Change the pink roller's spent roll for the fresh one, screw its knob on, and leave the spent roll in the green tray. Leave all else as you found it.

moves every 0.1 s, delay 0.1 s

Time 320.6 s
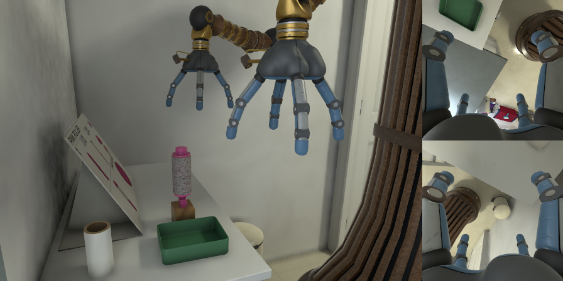C514 R490526498498600497497503600196t500390679i609500679m500609679r391500679e569465570 L538530389499600500501500600195t500610679i610500679m500390679r390500679e616420331

R501499501 L501499501
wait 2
Re497501499 L501498501e497502500
Re496504499 Le498504499
R502498502e496505500 Le498505499
Re495505500 Le497505499
R501499501e495506499 Le497505499
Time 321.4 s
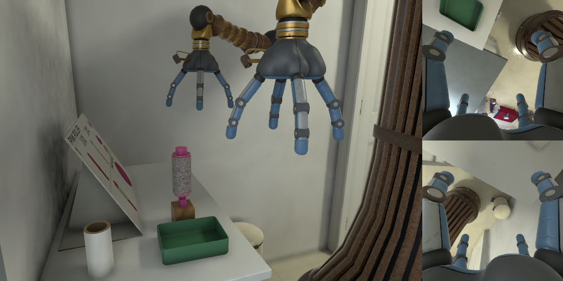C514 R490525498497600497497503600196t500390679i609500679m500609679r391500679e569467570 L537530389499600500501500600195t500610679i610500679m500390679r390500679e616421330

Re494507499 Le497506499
Re494508499 Le497507498
Re493509500 Le497507498
Re493510500 L501498502e497508498
Re493511499 Le498509498
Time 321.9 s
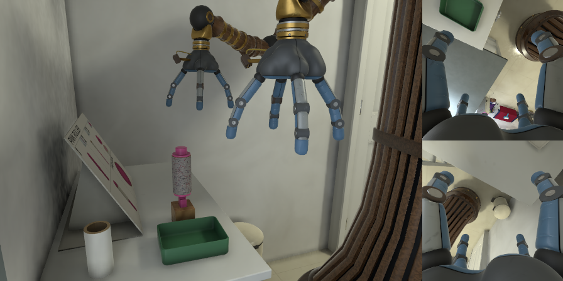C514 R490525498497600497497503600196t500390679i609500679m500609679r391500679e567472571 L537530389499600500501500600195t500610679i610500679m500390679r390500679e616424329

R501498501e492512499 Le498509498
Re491512500 Le497509498
Re491512499 Le497510498
Re492512499 Le498510498
Re492512499 Le498510498
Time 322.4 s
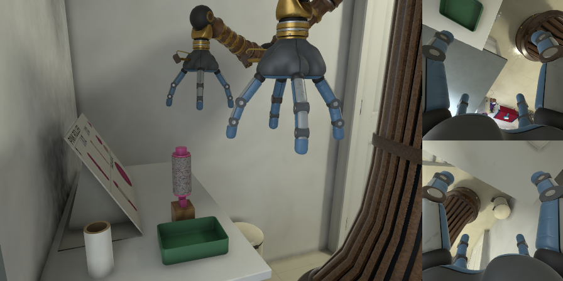C514 R490525498497600497497503600196t500390679i609500679m500609679r391500679e564480571 L538529390499600500501500600195t500610679i610500679m500390679r390500679e617429327

Re491512499 Le497510498
Re491512499 Le497510498
Re491512499 Le497510498
Re491512498 Le497510498
Re491512498 Le497510499
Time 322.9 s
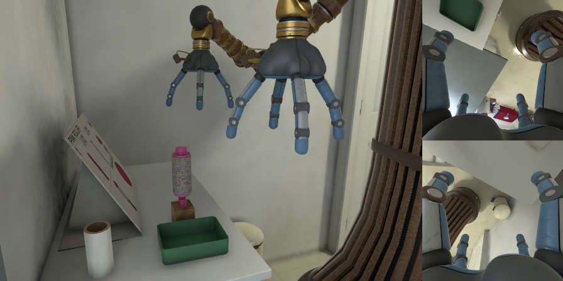C514 R490525498497600497497503600196t500390679i609500679m500609679r391500679e561488572 L538529389499600500501500600195t500610679i610500679m500390679r390500679e617434325

Re491511498 Le497510499
Re491510498 Le497510499
Re490508500 Le497510499
Re489506503 Le497510499
Re487503506 Le497510499
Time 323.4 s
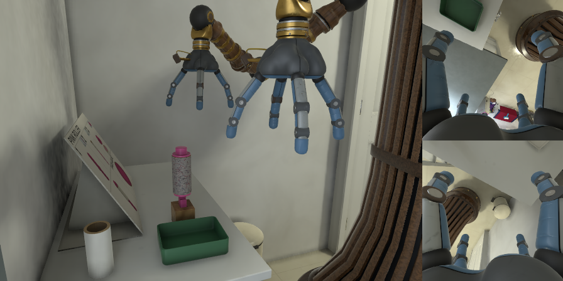C514 R490525498497600497497503600196t500390679i609500679m500609679r391500679e556494572 L538529390499600500501500600195t500610679i610500679m500390679r390500679e618439324

Re487502507 Le497510499
Re487502506 Le497510500
R501500501e488503505 L501500502e497510500
Re490502504 Le497508500
Re492500503 Le497507500
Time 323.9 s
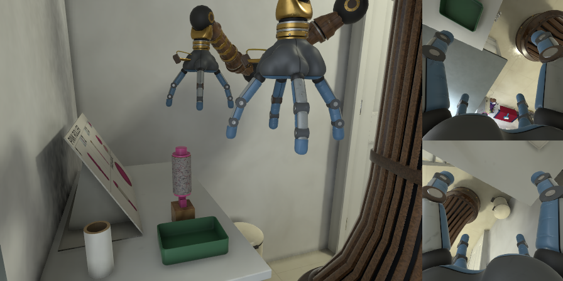C514 R490525498497600498497502600196t500390679i609500679m500609679r391500679e550497575 L538530390499600500501500600195t500610679i610500679m500390679r390500679e618444323

Re493500503 Le497506500
hold
Re496500501 Le497505501
R501500502e495499501 L501500501e497506501
Re496500501
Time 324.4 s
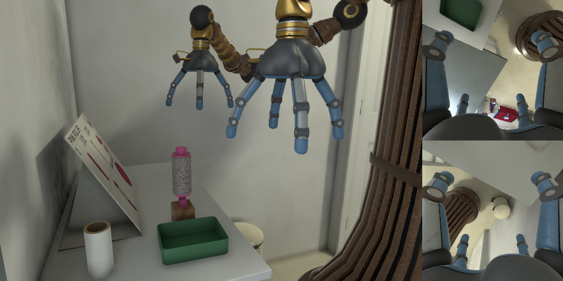C514 R490525498497600497497503600196t500390679i609500679m500609679r391500679e547497577 L538530390499600500501500600195t500610679i610500679m500390679r390500679e618446323

hold
hold
hold
R501500497500499500500t500504500i496500500m500496500r504500500e497496499
R500500493500498500500t500510500i490500500m500490500r510500500e493490498
R499500486500497500500t500511500i489500500m500489500r511500500e490484496
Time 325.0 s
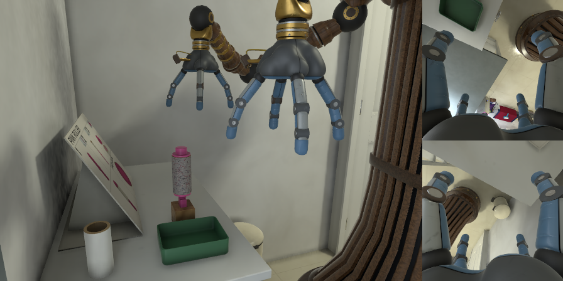C514 R490526497498600497496503600196t500391679i608500679m500608679r392500679e546497578 L538530390499600500501500600195t500610679i610500679m500390679r390500679e618447323

R499501480500495500500t500509500i489500500m500489500r511500500e488479495
R498501473500494500500t500506500i489500500m500489500r511500500e484472490
R497501468500493500500t500505500i489500500m500489500r511500500e482468484
R497500465500492500500t500506500i489500500m500489500r511500500e485475476
R497501465499491500500t500507500i489500500m500489500r511500500e489485470
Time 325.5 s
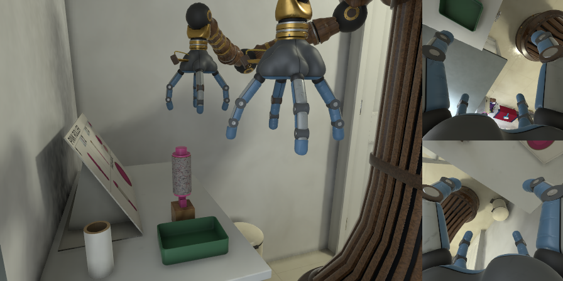C514 R488527484498600499487501599165t500406679i590500679m500590679r410500679e538484573 L538530390499600500501500600195t500610679i610500679m500390679r390500679e618447323

R497501465499491500500t500508500i489500500m500489500r511500500
R497501465499492501500t500508500i489500500m500489500r511500500
R497501464500492501500t500509500i489500500m500489500r511500500
R497501464500492501500t500509500i489500500m500489500r511500500
R497501464500492501500t500509500i488500500m500488500r512500500e497488465
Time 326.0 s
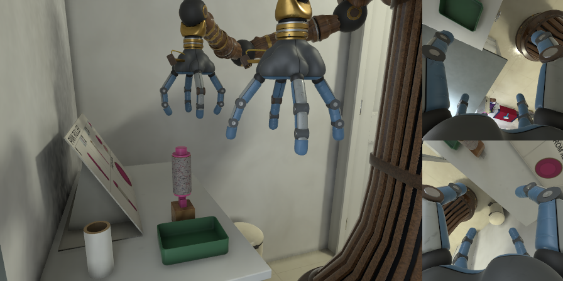C514 R486528464499600499471501596136t500418679i573500679m500573679r427500679e534478556 L538530390499600500501500600195t500610679i610500679m500390679r390500679e618447323

R497501465499492500500t500509500i488500500m500488500r512500500e498488464
R496501465499491500500t500509500i488500500m500488500r512500500e500489461
R496502465500491501500t500511500i487500500m500487500r513500500e502488460
R497501465500492501500t500512500i487500500m500487500r513500500e503486458
R497501465500492501500t500512500i487500500m500487500r513500500
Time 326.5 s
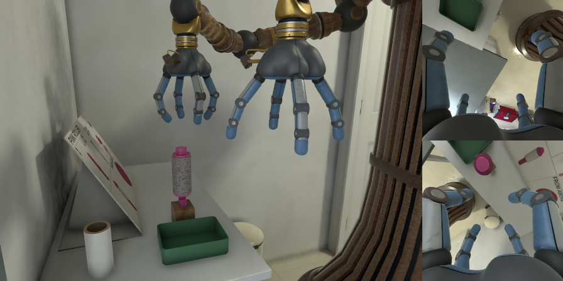C514 R483529443500600499455501589103t500433679i556500679m500556679r444500679e533471535 L538530390499600500501500600195t500610679i610500679m500390679r390500679e618447323

R497503467500492501500t500513500i487500500m500487500r513500500
R498505469499492501500t500513499i487500499m500487499r513500499
R498509473499492501500t500513499i487500499m500487499r513500499
R498512478500493501500t500513500i488500500m500488500r512500500
R500514487500495501500t500512500i495500500m500495500r505500500
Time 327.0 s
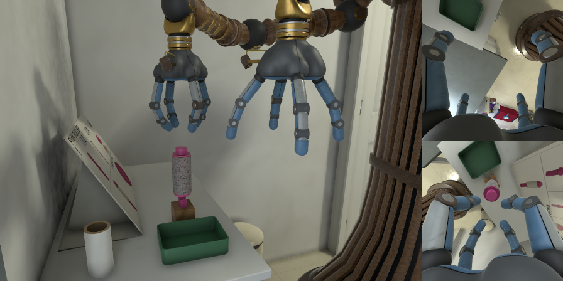C514 R481532425501600500442501582063t500454679i536500679m500536679r464500679e538466513 L538530389499600500501500600195t500610679i610500679m500390679r390500679e618447323

R501514495499496501500t500512500i495500500m500495500r505500500
R501511501t500502499i495500498m500495498r505500498
R501506503500499501500t500509495i482500492m500482492r518500492
R501502502t500504500i499500500m500499500r501500500
R502500501t500501501i504500502m500504502r496500502
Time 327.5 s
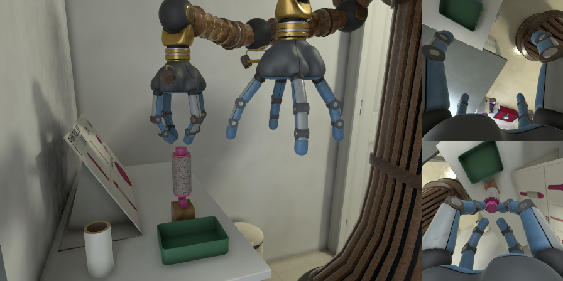C514 R480539421500600500437500578037t500468677i524500677m500524677r476500677e541467507 L537530390499600500501500600195t500610679i610500679m500390679r390500679e618447323

Rt500499503
Rt500502499i497500499m500497499r503500499
Rt500512494i482500491m500482491r518500491
Rt500501500i499500500m500499500r501500500
R502499503t500505498i494500497m500495497r505500497
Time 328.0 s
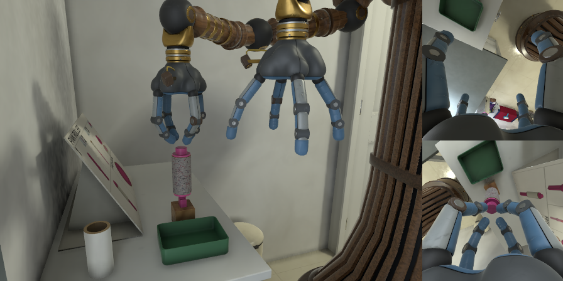C514 R480539420500600500437500578027t500474676i520500676m500520676r480500676e541467507 L538530389499600500501500600195t500610679i610500679m500390679r390500679e618447323

R503498504t500495504i512500505m500512505r488500505
hold
hold
hold
hold
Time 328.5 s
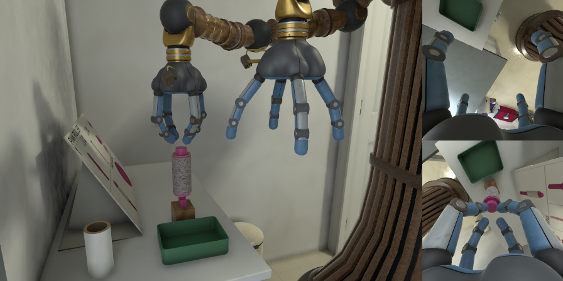C514 R480539421500600500437500578034t500473679i526500678m500527678r473500678e540467508 L538530390499600500501500600195t500610679i610500679m500390679r390500679e618447323

R503500500
R503501499
R503502499
R502503499
R502504500
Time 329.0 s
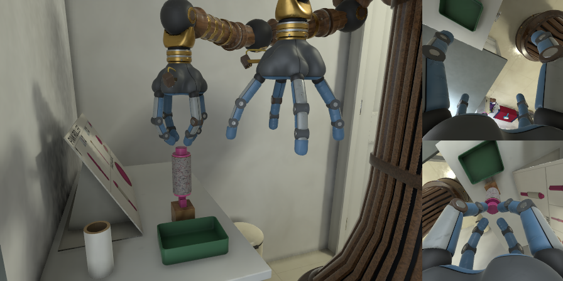C514 R481540420500600500437500578036t500472679i528500678m500527678r473500678e541468507 L538530390499600500501500600195t500610679i610500679m500390679r390500679e618447323

R502504501
R502503501
R502503501
R502504502
R502504502
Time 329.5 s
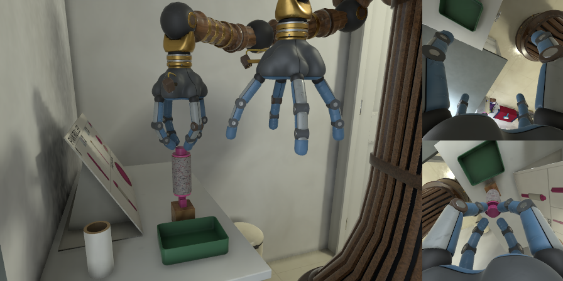C514 R481542420500600500437500578036t500472679i528500678m500527678r473500678e542468505 L538530390499600500501500600195t500610679i610500679m500390679r390500679e618447323

R501504502
R501504501
R502504501
R502503502
R502504502
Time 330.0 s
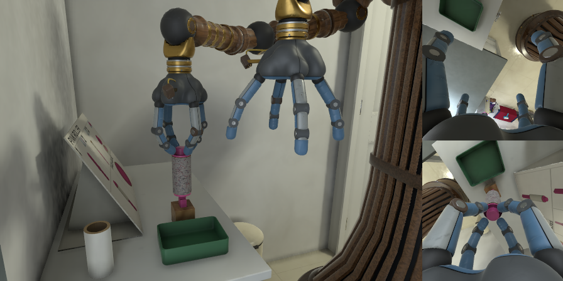C514 R481545420500600500437500578036t500472679i528500678m500527678r473500678e542470505 L538530390499600500501500600195t500610679i610500679m500390679r390500679e618447323

R502504502
R502504502
R502504502
R502499502m500501501
Ri500500501r499500501
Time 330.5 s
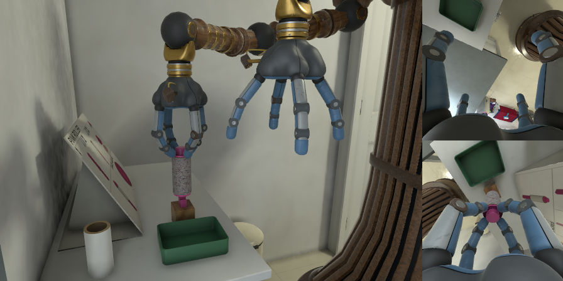C514 R481547420500600500437500578035t500472679i528500678m500527678r473500678e543471505 L538530390499600500501500600195t500610679i610500679m500390679r390500679e618447323

Rm500501501
hold
hold
hold
R503499501t500501500i499500500
R502497501t500505500
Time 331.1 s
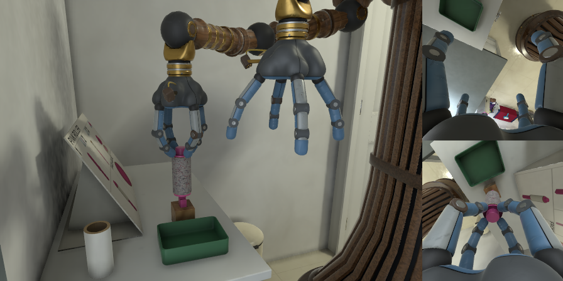C514 R481547420500600500437500578036t500472679i528500679m500528679r472500679e543471505 L538530390499600500501500600195t500610679i610500679m500390679r390500679e618447323

R502494500
Rt500506500
Rt500505497i491500496m500491496r509500496
R502498502t500510494i482500492m500482492r518500492
Rt500500501i496500500m500496500r504500500
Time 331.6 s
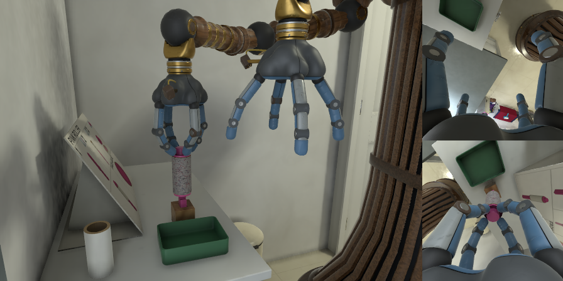C514 R481545419500600500437500578028t500479679i525500679m500527679r473500678e543470504 L538530389499600500501500600195t500610679i610500679m500390679r390500679e618447323

Rt500501500i501500500m500498499r500501500
R502498502499496500500t500507497i492501496m500490495r508501496
R502499502499480500500t500514492i483500490m500482489r517501490e500494495
R501499502500463500500t500514492i482500490m499481489r518500490
R501498502500455500500i484499491m501481490
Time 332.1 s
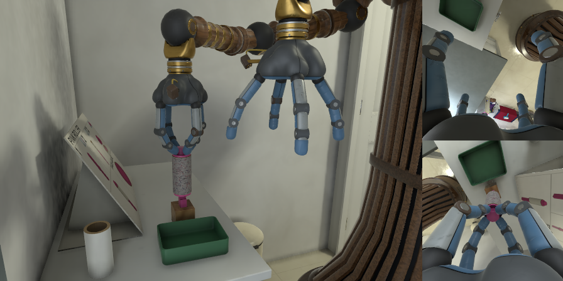C514 R481545419500600499427500568024t500481678i521501677m499524678r477499677e542469505 L538530390499600500501500600195t500610679i610500679m500390679r390500679e618447323

R502498502500453500500t500512493i485496491m505482490r517504490
R502498502500453500500i486495492m507482490r518506490
R502498502500453500500e502493492
R502498501500453500500m502482490r517503491
R501498502500453500500
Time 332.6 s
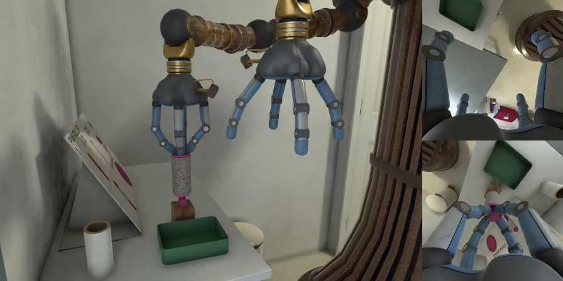C514 R481545419500600500401500487023t500481677i521499677m501524677r478500676e542468505 L538530390499600500501500600195t500610679i610500679m500390679r390500679e618447323

R502498502500454500500i484500491m498482490r515501492
R502498502500454500500e503494493
R502498501500453500500
R501498501500453500500
R502498501499454500500
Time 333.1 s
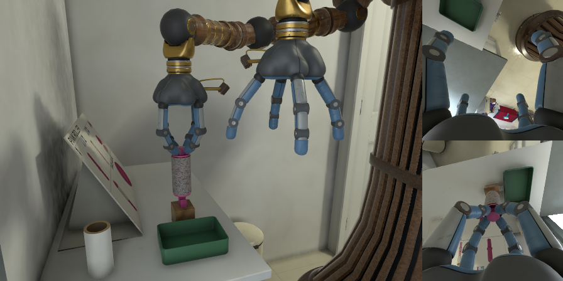C514 R481545419501600501448501414023t500481677i520499677m501524677r478500677e542466505 L538530390499600500501500600195t500610679i610500679m500390679r390500679e618447323

R502498502499454500500
R502498502500454500500e503494493
R502498501500453501500
R502498501500453501500
R503498501500454500500
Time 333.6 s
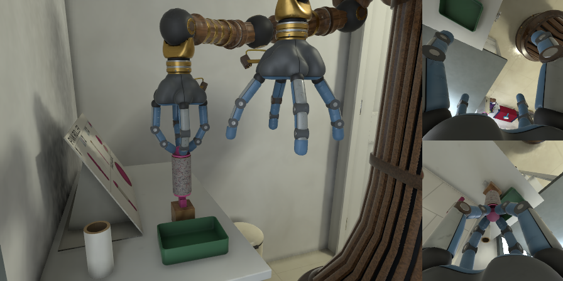C514 R481545419500600501535501406023t500481677i520500677m501524677r478500677e541465505 L537530390499600500501500600195t500610679i610500679m500390679r390500679e618447323

R503498501499454500500
R502498501499453500500e502496494
R502498501500453500500
R502498501500454500500
R503498502500454500500
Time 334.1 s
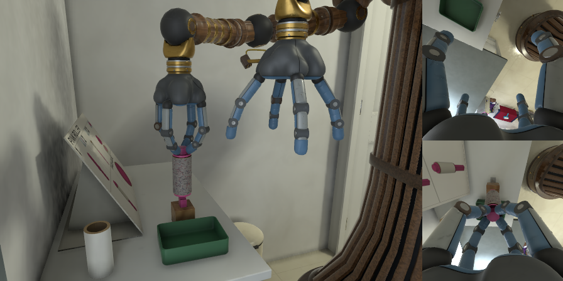C514 R481545419500600501595500469023t500481677i520499677m501524677r478500677e541464505 L537530390499600500501500600195t500610679i610500679m500390679r390500679e618447323

R503498502499454500500
R502498502499453500500e501497494
R501498502500453500500
R501498502500454500500
R502499502500463500500
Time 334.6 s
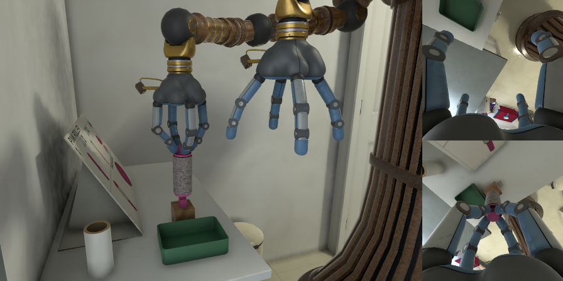C514 R481545419500600501584500555023t500481677i520500677m500524677r478500677e541463505 L538530390499600500501500600195t500610679i610500679m500390679r390500679e618447323

R502499502499481500500
hold
hold
hold
R502498502500503500500t500507496i491500495m499490495r509500495
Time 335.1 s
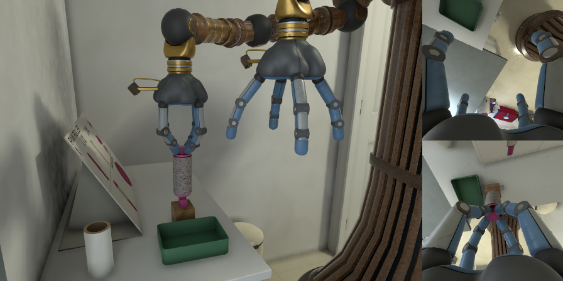C514 R481545419500600500560500580023t500481677i520500677m500524677r478500677e540463506 L538530390499600500501500600195t500610679i610500679m500390679r390500679e618447323

R502498501500506500500t500501500i499500500m500499500r501500500
R502497501500511500500t500499500i501500500m500501500r499500500
R502496502500517500500t500498500i501500500m500501500r499500500e503496492
R502497502500529500500t500498499i502500499m500501499r498500499e503496492
R502497502500541500500t500498499i502500499m499502499r498500499
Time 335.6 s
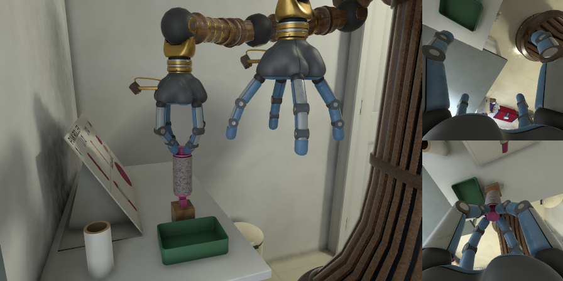C514 R481545419500600500573500568027t500479678i522499677m501526678r476500677e540463506 L538530389499600500501500600195t500610679i610500679m500390679r390500679e618447323

R502499502500546500500t500497500i504500500m499503500r496500500
R502499502500547500500i503500500m500502500r498500500
R502499502500547500500t500496501i502500501m500500501r500500501e504499490
R502499502500547500500t500497500m500499500
R502498502500547500500i501501501m500500501r500500501
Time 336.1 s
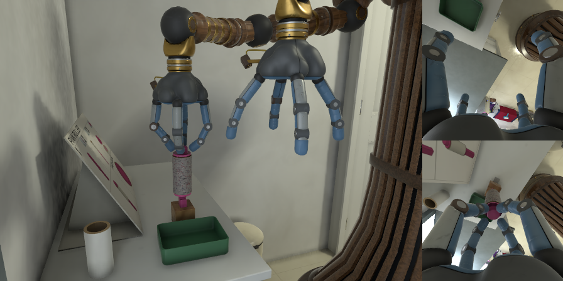C514 R481544419500600500599500490034t500475678i526499677m500528678r473500677e541463505 L538530390499600500501500600195t500610679i610500679m500390679r390500679e618447323

R502500502500546500500t500498501i502501501r498500501
R502499502500546500500t500498501m500502501
R502498501500547500500t500498501i502500501r497500501
R502499501500548500500e508511488
R502499502500549500500t500499500e511520487
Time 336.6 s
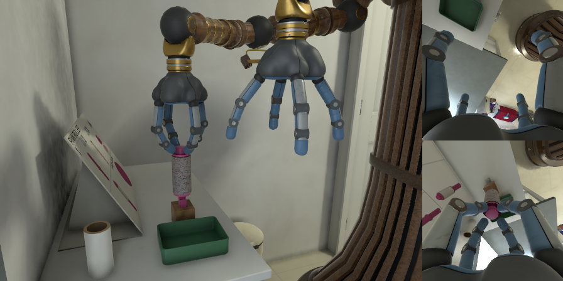C514 R481544419500600500554500416038t500471679i528500678m500529679r472500678e541465505 L538530390499600500501500600195t500610679i610500679m500390679r390500679e618447323

R502500502500548500500i501500500
R503500502501547501500
R502499502501547501500
R502499501500546500500
R502499502500546500500
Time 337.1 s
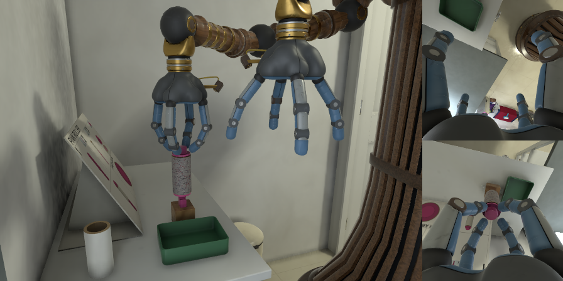C514 R481544419500600500465501406039t500470679i529500678m500529679r471500679e544472503 L538530390499600500501500600195t500610679i610500679m500390679r390500679e618447323

R502499502500547500500
R502499502500547501500
R502499501500547501500e503499494
R502499501500546500500
R502499502499546500500
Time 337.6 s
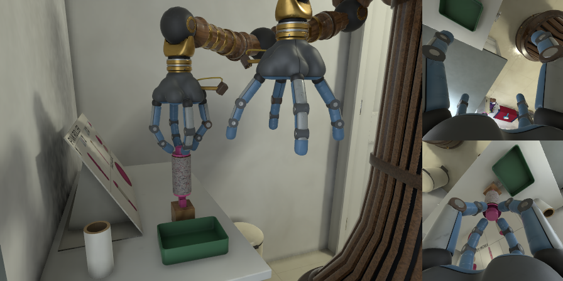C514 R481545419500600500405500470039t500470679i529500678m500529679r471500679e545475503 L538530390499600500501500600195t500610679i610500679m500390679r390500679e618447323

R502499502499547500500
R502500503500547500500
R502500502500547500500e503497492
R502500501500546501500
R501499502500532501500
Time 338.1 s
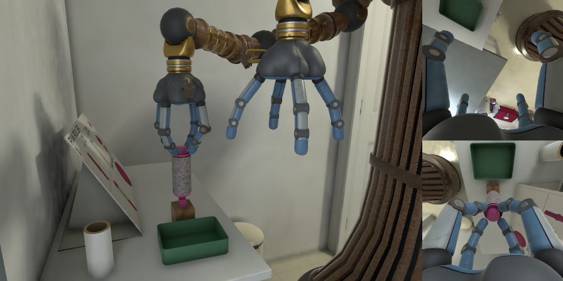C514 R481545419501600500417501556039t500470679i529500678m500529679r471500679e546477502 L538530390499600500501500600195t500610679i610500679m500390679r390500679e618447323

R502500502500513500500
hold
hold
Rt500501500m500499500r501500500
Rt500505500i496500500m500495500r505500500
hold
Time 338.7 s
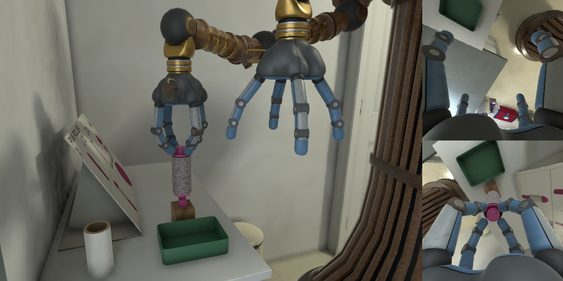C514 R481545419500600500437500578039t500471679i529500678m500529679r471500679e547478502 L538530390499600500501500600195t500610679i610500679m500390679r390500679e618447323

Rt500505500i496500500m500495500r505500500
Rt500505500i496500500m500495500r505500500
Ri496500500r504500500
Rt500501500i499500500m499497499r502500499
Rt500506496i492500495m499488493r510500494
